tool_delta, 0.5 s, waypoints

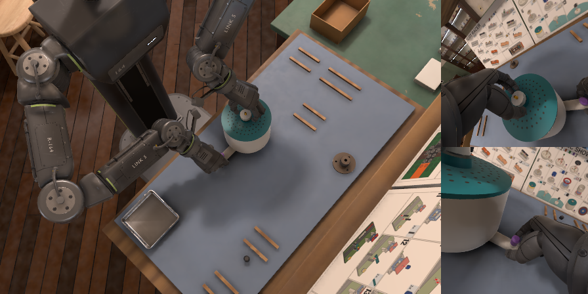R -104 1025 376, 24 94 25, 72 0 -69, 9, tips 12 24 104, 12 55 106, 6 37 53, -9 36 47, -18 35 42. L -30 904 452, 0 100 0, -94 0 34, 36, tips 13 -15 104, 20 -64 105, 5 -64 105, -8 -34 56, -18 -33 50. Base. Camera 1904, -10 92 37, 99 11 0

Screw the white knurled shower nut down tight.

R500500500500500500491t502514496i503485495m500500500r500500500l500500500 L501498500500500502488t500495500i500506500m500507500r500500499l500500500 B500500500
